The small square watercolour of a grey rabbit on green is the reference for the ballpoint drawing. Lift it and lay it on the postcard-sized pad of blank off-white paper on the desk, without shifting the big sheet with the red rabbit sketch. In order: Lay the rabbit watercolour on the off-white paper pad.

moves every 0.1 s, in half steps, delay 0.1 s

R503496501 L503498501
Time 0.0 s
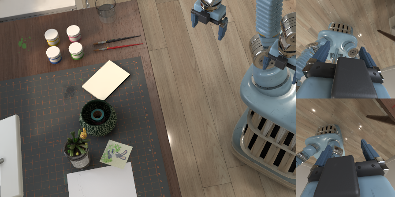C559 R537838516500600500418500557094e593820555 L593841472500600500418500557094e662822479

R497498495498500501500
R490502485
R478506471496500505500
R467510461492500507497
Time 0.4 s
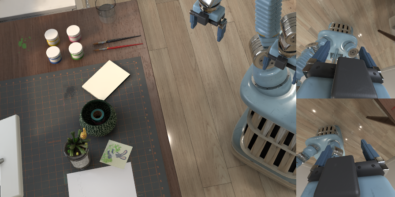C559 R536838514500600499418500557094e592820555 L593841472500600500418500557094e662822479

R456514449489502508500 L503496501
R447516436485502510494
R436520423483502514500
R429522416479500516493
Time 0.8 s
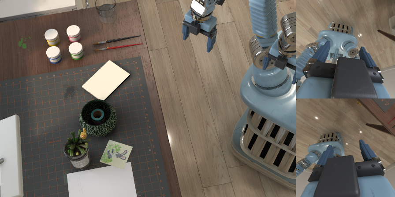C559 R526842504494600492419500558085e585821554 L593841472500600500418500557094e662822479

R424522411477502517500
R423522408474502519493
R423522408474502519500
R423522408473502522492
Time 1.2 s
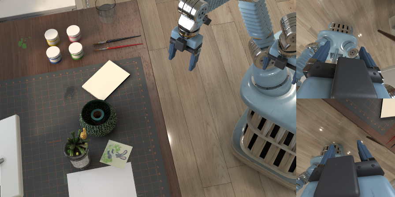C559 R512847487484596478419500559071e573824552 L593841472500600500418500557094e662822479

R421522404473502522500
R422520406473502522493
R423520408472502520500
R422520411474502519493e440530478
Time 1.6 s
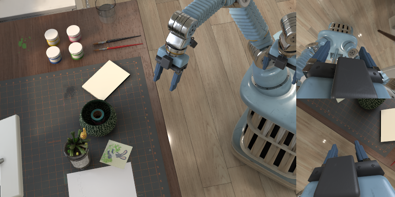C559 R497852469472589463420500560056e562828549 L593841472500600500418500557094e662822479

R422520411475502521500e437536473
R423518410477502520495e438540465
R423520410478502519500e444542455
R422520411479502516500
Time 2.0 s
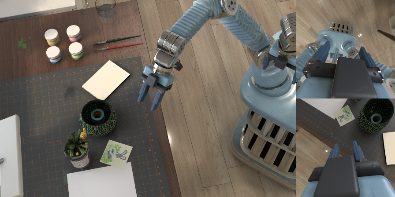C559 R482856452462578451421500561044e550835543 L593841472500600500418500557094e662822479

R425524413484500513500
R431526419490500507500
R440532428
R450536438
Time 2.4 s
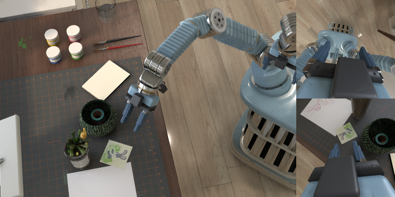C559 R468862436457571444421500561044e540844531 L593841472500600500418500557094e663822479

R461538453
R471536463
R479532475
R489526483
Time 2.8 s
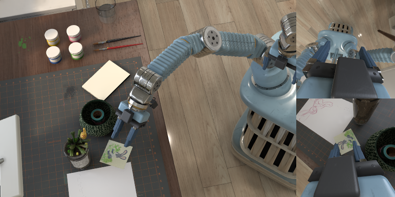C559 R460870427457571444421500561044e535854517 L593841472500600500418500557094e663822479

R495518491
R498510496
R502504499
R503502501
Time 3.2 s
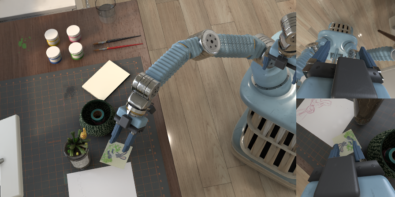C559 R459874425457571444421500561044e534856516 L593841472500600500418500557094e663822479

hold
hold
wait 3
R503492501
R505490502
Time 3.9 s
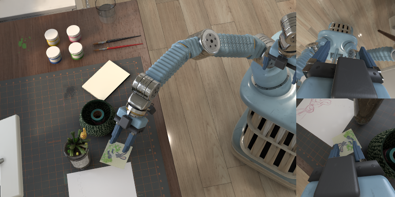C559 R459874425457571444421500561044e534856516 L593841472500600500418500557094e662822479

hold
hold
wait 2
R499498498
R498500496
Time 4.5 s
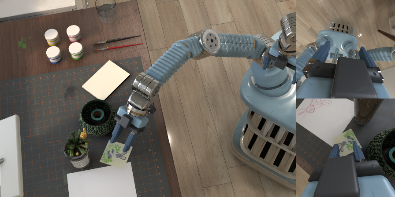C559 R459874425457571444421500561044e534856516 L593841472500600500418500557094e662822479

R497504495
R499504494
R497504495
R497502495
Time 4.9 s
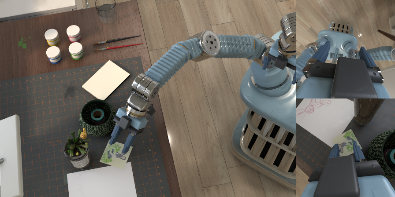C559 R458875424457571444421500561044e534857515 L593841472500600500418500557094e663822479

R497502495
R496504493
R496504493500502500500
R497504495
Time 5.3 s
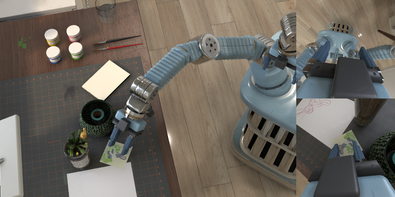C559 R457876423457571444421500561044e534859513 L593841472500600500418500557094e663822479

R500502496
R502502499
R502502499
R503504501
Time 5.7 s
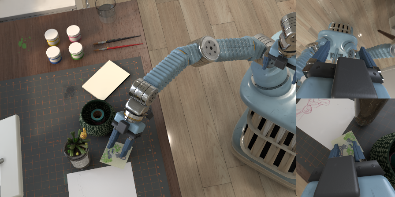C559 R457877422457571445421500562044e534860511 L593841472500600500418500557094e663822479

R503504501
R503504501
R501504502
R503496501
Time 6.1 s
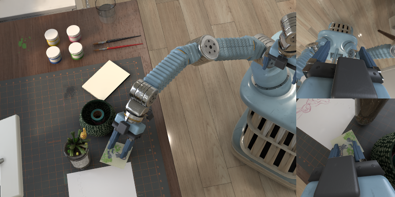C559 R457879422456571444422500562044e533859512 L593841472500600500418500557094e663822479

hold
hold
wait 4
R501498502
hold
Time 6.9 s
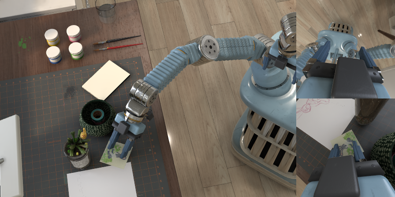C559 R457879422456571445422500562044e533859512 L593841472500600500418500557094e662822479

R504500503
R508502502
R515502508500504500500
R520502512500510500500
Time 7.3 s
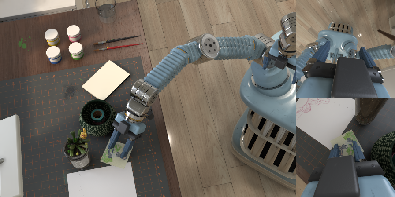C559 R457879423456571444422500562044e533859513 L593841472500600500418500557094e662822479

R526502515500516500500
R533502519500520500500
R537502521502522499500
R537502521502522499500
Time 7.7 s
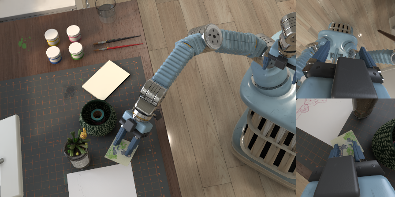C559 R462879425450570449429500570044e536852519 L593841472501600500418500557094e662822479

R532502517501520497500
R529502516501516497500
R523504513502512499500
R519502510502508499500
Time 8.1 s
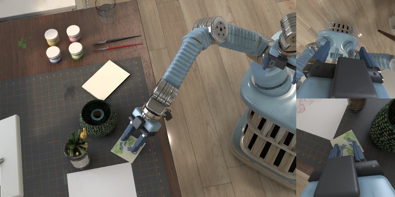C559 R467879429444570455438500578044e541845523 L593841472500600500418500557094e662822479

R513502507
hold
hold
hold
R503496501503496496509
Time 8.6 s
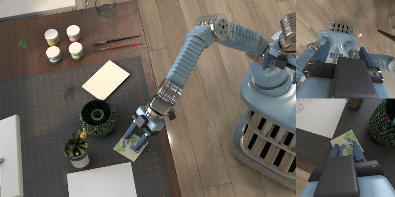C559 R469879430443570457440500580044e543843524 L593841472500600500418500557094e662822479

R504490500504488495530
R504486498507480492500
R503484496509474491529
R502486495510470490500
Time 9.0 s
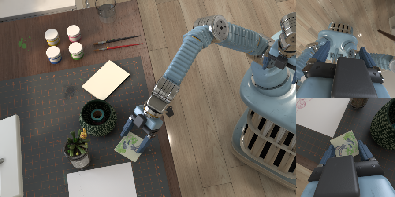C559 R469877430450574455433500574081e541845524 L593841472500600500418500557094e662822479

R499488494510470490506
R497490495509474491500
R497492495506480494500
R498496496505488497500
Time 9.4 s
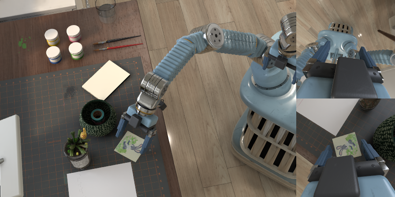C559 R469876428463579451420500561094e537851519 L593841472500600500418500557094e662822479

R499500498502494499500
hold
hold
hold
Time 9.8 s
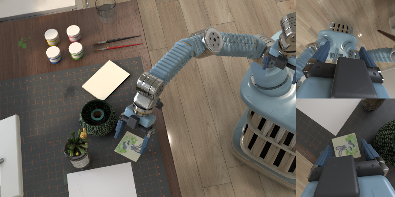C559 R468877428466580451418500557094e536854516 L593841472500600500418500557094e662822479

hold
R502500499498494501500
R503502496498488501500
R500504496498486501500
R500504496500490500500
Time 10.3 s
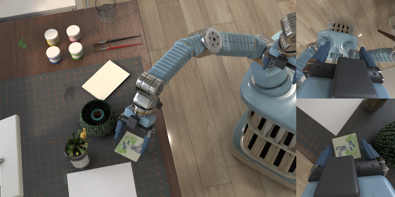C559 R468877428468580449416500554094e536854517 L593841472500600500418500557094e662822479

R501506497500494500500
R504506498
R503504501
R503504501
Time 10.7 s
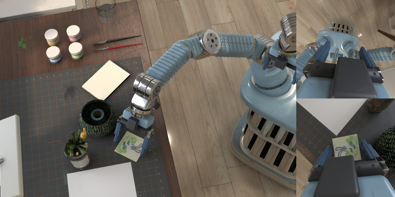C559 R468879427470580448413501550094e535855516 L593841472500600500418500557094e662822479

R503504501
R503506501
R503496501
hold
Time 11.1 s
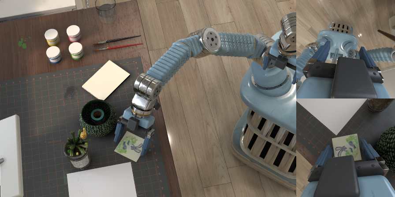C559 R468879427470579447413500550094e534855517 L593841472500600500418500557094e662822479

hold
hold
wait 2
R502496499500500500485
hold
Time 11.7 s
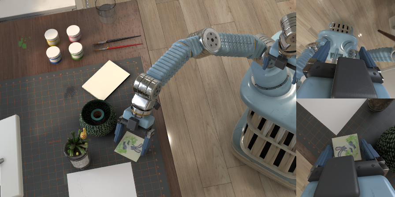C559 R468879427470580448413500550094e535855517 L593841472500600500418500557094e662822479

hold
hold
R504492503
R505482504
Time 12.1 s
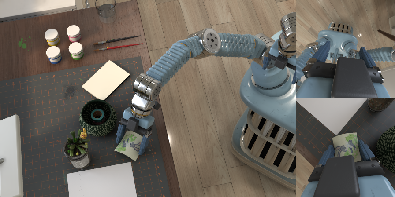C559 R468879427470580448413500550079e535855516 L593841472500600500418500557094e662822479

R507470510
R510462515
R513462520
R513466520
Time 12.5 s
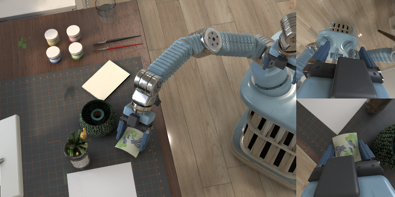C559 R469874429470580448413500550079e536854517 L593841472500600500418500557094e662822479

R510476515
hold
hold
hold
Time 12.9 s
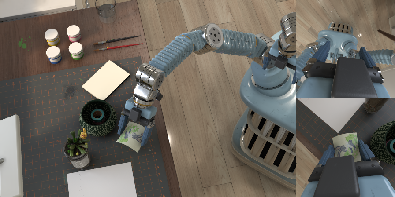C559 R470871431470580448413500550079e537851519 L593841472500600500418500557094e662822479

R507494512
R509492525
R514490542500502500500
R517490557500504500500
R521488573500506500500
